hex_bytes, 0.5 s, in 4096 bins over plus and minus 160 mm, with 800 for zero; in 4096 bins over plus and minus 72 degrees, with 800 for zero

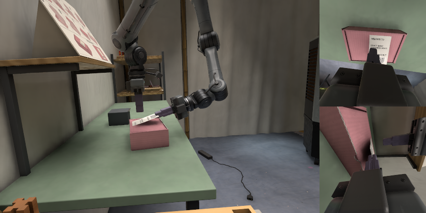R -16 171 793, -95 25 -16, -25 -97 -4, 0. L -89 136 755, 0 100 0, -5 0 100, 0. Base. Camera 268, -1 17 99, 100 6 0

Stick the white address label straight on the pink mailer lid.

7FF799806800800800FCC89D919A697FC7FF758FFF800800800
